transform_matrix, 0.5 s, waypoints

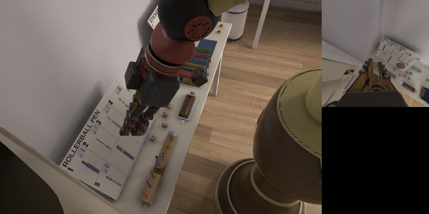R 415 405 569, 33 34 -88, 72 -69 0, 16. Camera 180 545 997, 39 -40 -83, -82 -56 -11
matrix: 0.605 0.723 0.333 0.415 0.635 -0.691 0.345 0.405 0.479 0.003 -0.878 0.569; gripper: 0.016

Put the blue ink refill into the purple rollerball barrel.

matrix: 0.606 0.723 0.333 0.415 0.635 -0.691 0.346 0.404 0.480 0.002 -0.877 0.441
